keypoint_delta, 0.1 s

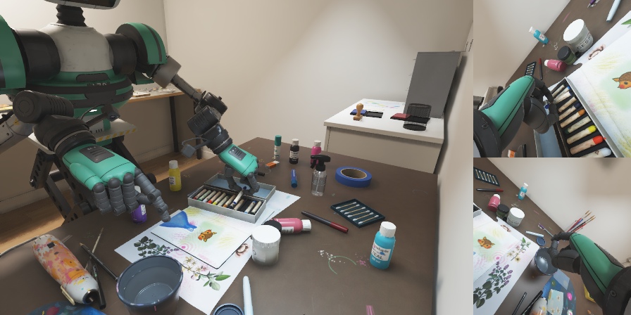R -177 258 370, 16 98 -7, 88 -17 -44, 0, tips 33 78 94, 29 109 121, 5 40 64, -10 38 59, -22 37 55. L 19 354 618, 9 98 19, -89 0 46, 0, tips 18 -36 106, 19 -54 108, 6 -45 62, -10 -42 56, -22 -42 51. Base. Camera 406, 0 37 93, 100 0 0

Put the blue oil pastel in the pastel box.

R500500500t500500501i500500500m500500500r500500500l500500500 L507501501499499502500499504t501495498i501506497m500501501r500500500l500500500 B500500500
